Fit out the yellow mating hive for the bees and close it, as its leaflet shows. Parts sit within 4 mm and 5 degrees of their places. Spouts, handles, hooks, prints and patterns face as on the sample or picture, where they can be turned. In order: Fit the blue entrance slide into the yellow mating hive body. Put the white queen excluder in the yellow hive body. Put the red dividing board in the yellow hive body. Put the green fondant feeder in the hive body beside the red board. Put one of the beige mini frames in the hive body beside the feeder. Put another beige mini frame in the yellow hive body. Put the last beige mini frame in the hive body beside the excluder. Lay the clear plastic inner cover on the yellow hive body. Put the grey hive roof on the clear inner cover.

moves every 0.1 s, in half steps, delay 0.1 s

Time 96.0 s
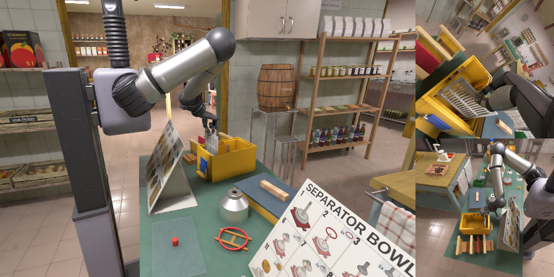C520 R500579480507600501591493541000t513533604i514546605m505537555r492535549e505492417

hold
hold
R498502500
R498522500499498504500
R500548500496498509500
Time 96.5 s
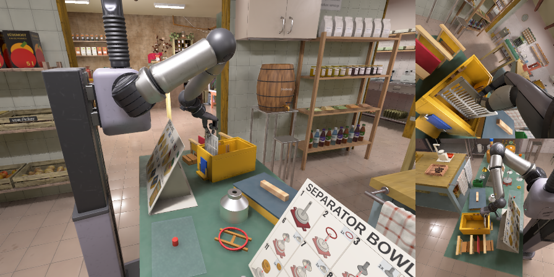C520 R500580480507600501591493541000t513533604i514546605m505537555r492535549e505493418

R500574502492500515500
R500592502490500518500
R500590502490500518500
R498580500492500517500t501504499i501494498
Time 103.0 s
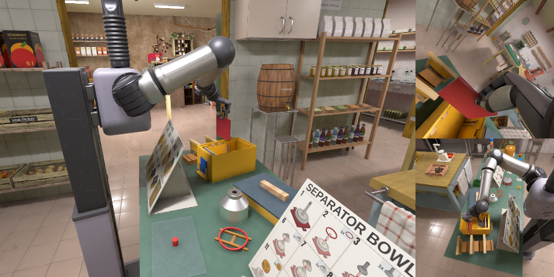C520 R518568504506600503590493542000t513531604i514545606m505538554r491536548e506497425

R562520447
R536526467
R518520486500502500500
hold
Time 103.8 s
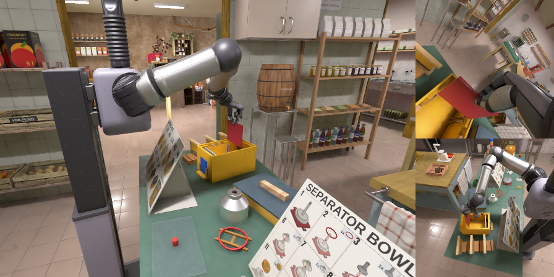C520 R529571495506600503591493541000t513531604i514545606m505538554r491536548e509499414

hold
R496498501
hold
hold
R498498501
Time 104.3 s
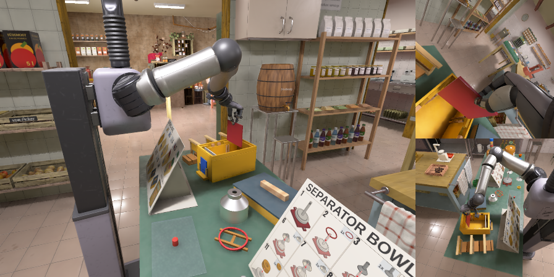C520 R529571495506600503591493541000t513531604i514545606m505538554r491536548e509499415

hold
hold
R498520500
R500538500500502500500
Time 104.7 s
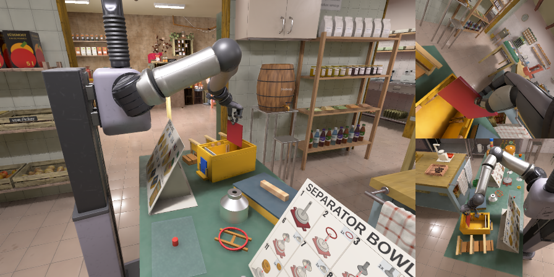C520 R529571495506600503591493541000t513531604i514545606m505538554r491536548e509499415

R500538500
R500524500
hold
hold
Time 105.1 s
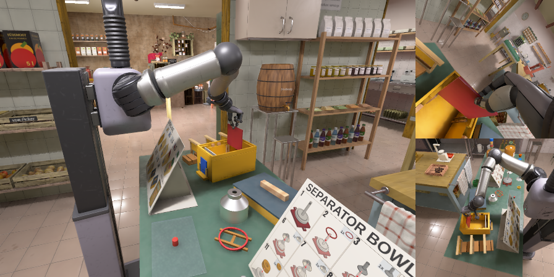C520 R529577495506600503591493540000t513531604i514545606m505538554r491536548e510502416

hold
hold
R498500501
R496502501
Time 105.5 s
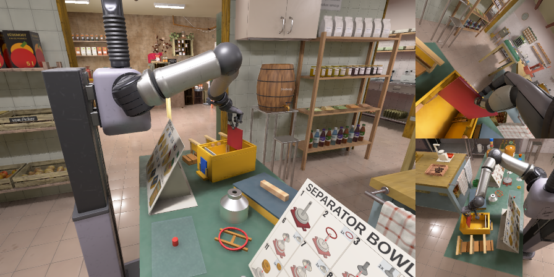C520 R529577495506600503591493540000t513531604i514545606m505538554r491536548e510502416

R496504501
R496508499
R498512500
R498512500
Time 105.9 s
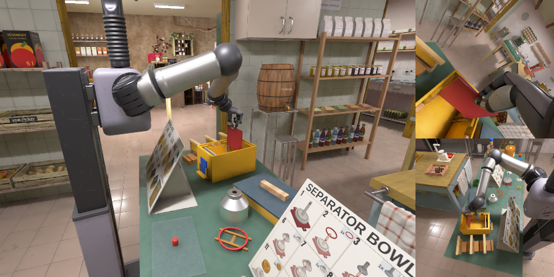C520 R529578495506600503591493540000t513531604i514545606m505538554r491536548e510502416

hold
R498504501
hold
Rt502508497i501493498
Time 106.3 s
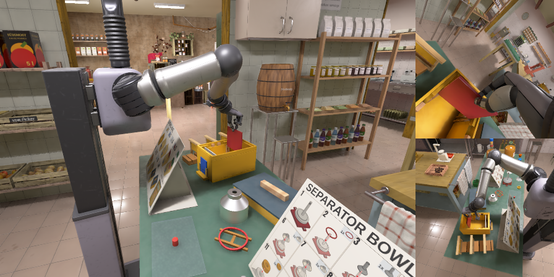C520 R529579495506600503591493540000t513531604i514545606m505538554r491536548e510503417

hold
hold
R498512500
R498536500
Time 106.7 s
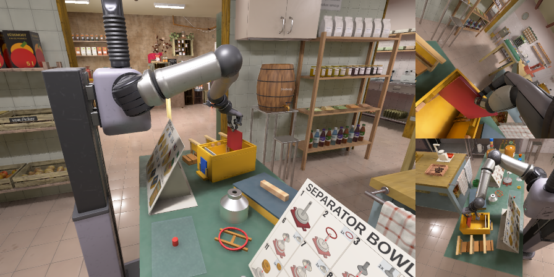C520 R529580495506600503591493540000t513531604i514546606m505538554r491536548e510503417

R500564500498502500500
R500588502e511556525
R500594502
R498588501
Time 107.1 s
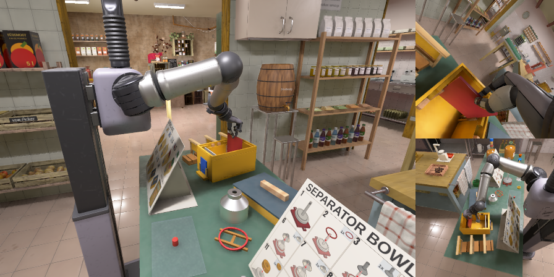C520 R529590495506600502592494539000t513531604i514545606m505538554r491536548e511508419

R498566500t501504499i501496499
R498540500t500499500i500501500
R498518500t500498500i500502500
Rt500497500i499503500
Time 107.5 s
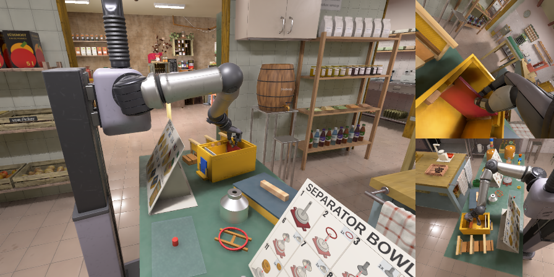C520 R529600495506600502592494539000t513530604i514547606m505538554r491536548e512515423

Rt500497500i499504500
Rt500496500i499506500m500500502r500499502
Rt500499500i500504499r500499504
Rm500498504r500499505
